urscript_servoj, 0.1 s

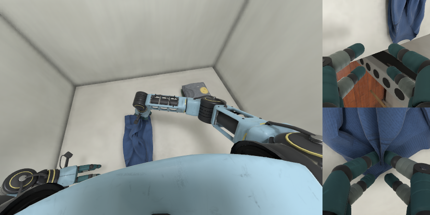R joints 48 8 -79 79 42 -78 11, 439 43 842, 14 7 -99, 51 85 13, 0, tips 17 -2 131, 19 14 131, -19 20 131, -19 -9 131. L joints -60 25 35 130 -100 87 -101, 165 291 900, 0 -61 -79, 1 -79 61, 30, tips 19 23 131, 19 -23 131, -19 -24 131, -19 24 131. Torso joints 797. Base. Camera 117 -11 1480, 49 -10 -87, -19 -98 0
servoj([0.8362, 0.1425, -1.3871, 1.3796, 0.7406, -1.3671, 0.1936]) # right
rq_move(255) # right
set_thumb([0.017, -0.002, 0.131]) # right
set_index([0.019, 0.014, 0.131]) # right
set_middle([-0.019, 0.020, 0.131]) # right
set_ring([-0.019, -0.009, 0.131]) # right
servoj([-1.0485, 0.4331, 0.6161, 2.2658, -1.7375, 1.5222, -1.7715]) # left
rq_move(186) # left
set_thumb([0.019, 0.023, 0.131]) # left
set_index([0.019, -0.023, 0.131]) # left
set_middle([-0.019, -0.024, 0.131]) # left
set_ring([-0.019, 0.024, 0.131]) # left
set_torso([0.797])
set_base([0.000, 0.000, 0.0000])

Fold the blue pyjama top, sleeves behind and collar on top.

servoj([0.8439, 0.1537, -1.3854, 1.4111, 0.7401, -1.3851, 0.1972]) # right
set_thumb([0.018, 0.028, 0.109]) # right
set_index([0.019, -0.031, 0.095]) # right
set_ring([-0.019, -0.010, 0.131]) # right
servoj([-1.0495, 0.4323, 0.6162, 2.2671, -1.7381, 1.5218, -1.7714]) # left
set_thumb([0.019, 0.024, 0.131]) # left
